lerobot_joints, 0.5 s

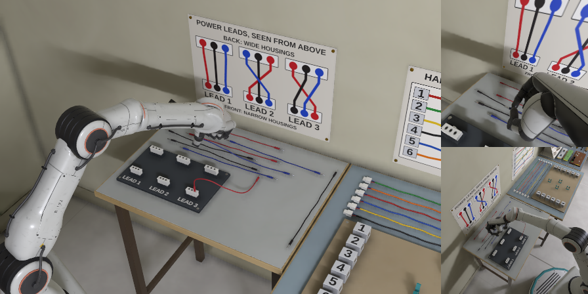R joints -7 37 82 39 44 -55, 757 237 828, -15 36 -92, 92 39 1, 0, tips 24 55 155, 27 74 158, 9 62 94, -14 58 84, -30 58 76. Torso joints 380. Base. Camera -66 -1007 2030, 45 62 -64, 78 -62 -6
{"j1.pos": -6.7, "j2.pos": 37.1, "j3.pos": 82.3, "j4.pos": 39.1, "j5.pos": 43.9, "j6.pos": -54.8, "grip.pos": 0, "thumb_x.pos": 24.2, "thumb_y.pos": 54.5, "thumb_z.pos": 155.2, "index_x.pos": 26.6, "index_y.pos": 74.2, "index_z.pos": 157.6, "middle_x.pos": 9.1, "middle_y.pos": 61.8, "middle_z.pos": 94.3, "ring_x.pos": -13.6, "ring_y.pos": 57.9, "ring_z.pos": 84.0, "little_x.pos": -30.3, "little_y.pos": 58.0, "little_z.pos": 75.6, "t1.pos": 379.7, "forward.pos": 0.0, "left.pos": 0.0, "turn_left.pos": 0.0}

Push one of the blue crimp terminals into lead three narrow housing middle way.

{"j1.pos": -13.3, "j2.pos": 19.0, "j3.pos": 95.7, "j4.pos": 8.4, "j5.pos": 34.8, "j6.pos": -29.7, "grip.pos": 0, "thumb_x.pos": 25.4, "thumb_y.pos": 65.3, "thumb_z.pos": 149.9, "index_x.pos": 28.6, "index_y.pos": 63.4, "index_z.pos": 151.4, "middle_x.pos": 9.2, "middle_y.pos": 63.8, "middle_z.pos": 89.7, "ring_x.pos": -14.3, "ring_y.pos": 60.4, "ring_z.pos": 79.7, "little_x.pos": -30.3, "little_y.pos": 59.0, "little_z.pos": 72.6, "t1.pos": 379.6, "forward.pos": 0.0, "left.pos": 0.0, "turn_left.pos": 0.0}
